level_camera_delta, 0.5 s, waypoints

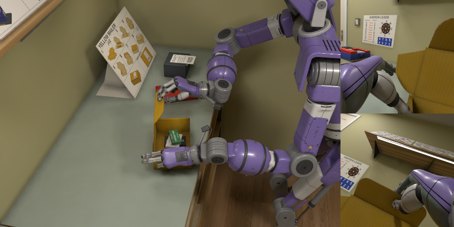R -63 866 1202, -87 46 -16, -47 -88 1, 0, tips 15 42 123, 23 55 125, 4 53 125, -10 43 56. L -80 1004 1049, -57 63 52, 81 33 49, 96, tips 21 13 123, 24 -104 125, 6 -106 126, -10 -40 66. Base. Camera 1921, -2 61 79, 100 4 0

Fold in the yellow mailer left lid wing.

R506547501501501529501t502529484i496479491m500482489r500501499 L500505500499500500500t490504498i500499499m500500500r500500500
